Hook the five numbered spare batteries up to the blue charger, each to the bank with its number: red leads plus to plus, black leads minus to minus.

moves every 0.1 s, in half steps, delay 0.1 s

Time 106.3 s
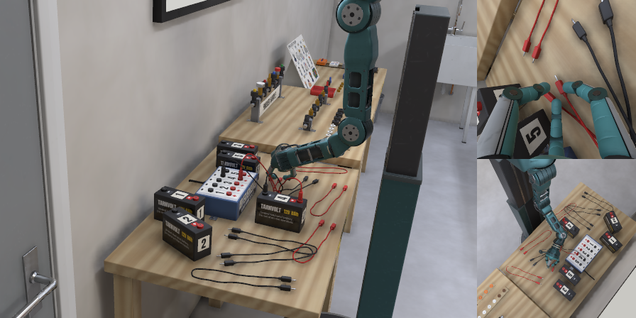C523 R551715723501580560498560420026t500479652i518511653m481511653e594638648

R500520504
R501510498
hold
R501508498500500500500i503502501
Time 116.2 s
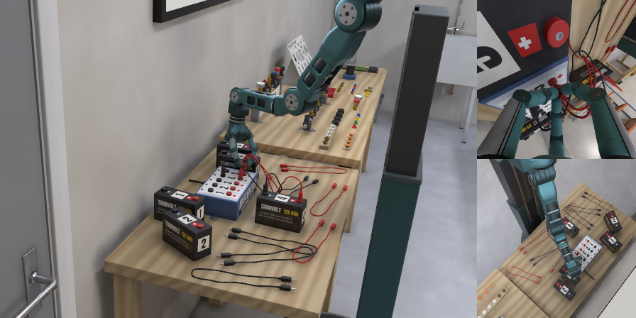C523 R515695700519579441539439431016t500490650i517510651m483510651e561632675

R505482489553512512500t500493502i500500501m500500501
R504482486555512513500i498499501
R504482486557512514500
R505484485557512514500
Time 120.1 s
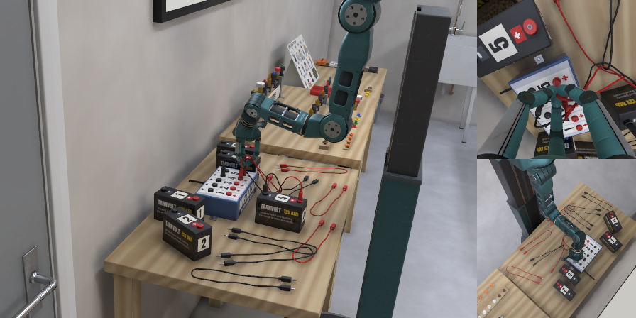C523 R516692697500600501532501405000t500493653i508505653m494503653e582639655

Rt500492498i504502498m494504498
R503500499t500486499i510506499m488507500
R503492499t500486500i511506500m486508501
R503482499i509505501m491505502
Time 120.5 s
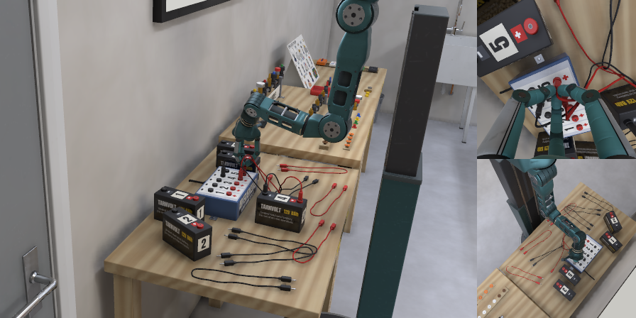C523 R516692697500600501532501405008t500487652i511506652m491505651e583639654

R500466500t500497500i504502500m496502500
R498450499
R497430501
R498418504502502501500i499500500
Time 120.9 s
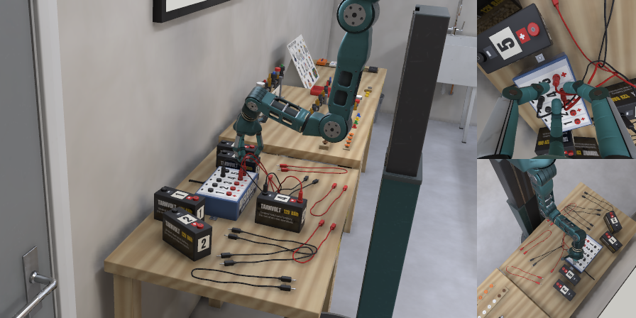C523 R516684697500600501532501405026t500478652i519511652m482511652e582639655

R494424519511512509500
R489440539525524518500
R500462559533536523500
R518484569534542526500
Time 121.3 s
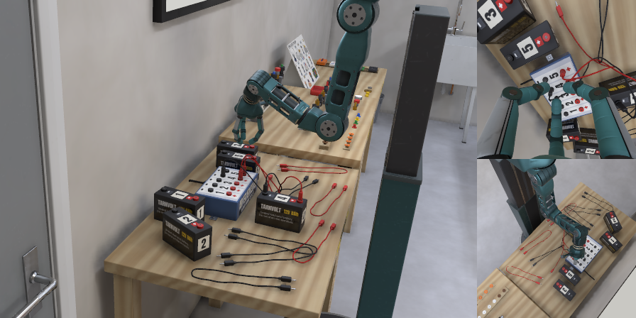C523 R515669702492599513521514403026t500478652i518511652m482511652e581639655

R541518566534542528500
R559546561533540525500
R568566549538532517500
R569572541541522507500
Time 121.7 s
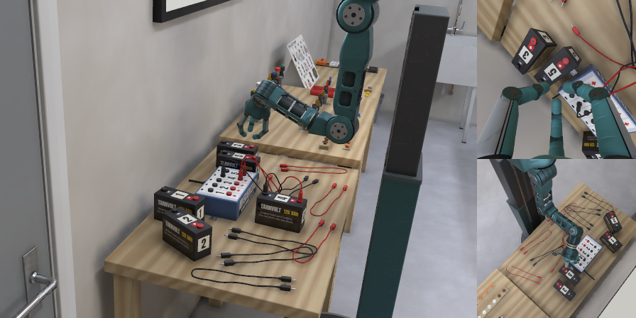C523 R524673717482590539488538408026t500478652i518511652m482511652e593639650

R573570534541508492500
R579566530537502479500
R576568516529496473500
R568578504518490473500
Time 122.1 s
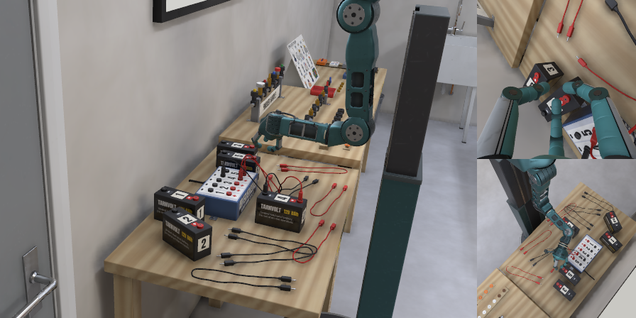C523 R539687724491577563487562423026t500478652i518511652m482511652e601637646

R542590494510484476500
R514594489504480482500
R487574490500480491500
R476546494496486498500
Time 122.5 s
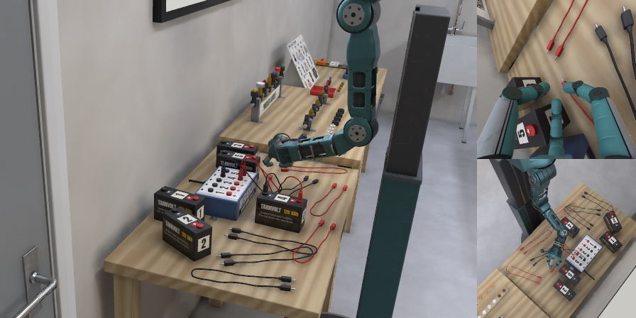C523 R547705723495574567506568427026t500478652i518511652m482511652e599638647

R483520499
R494506499
R500500500500500500500
hold
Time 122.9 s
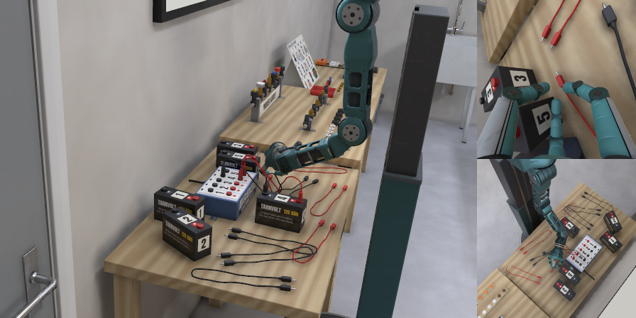C523 R543709722492574566509567426026t500478652i518511652m482511652e597638648

hold
hold
R499514517
R499528532500502500500
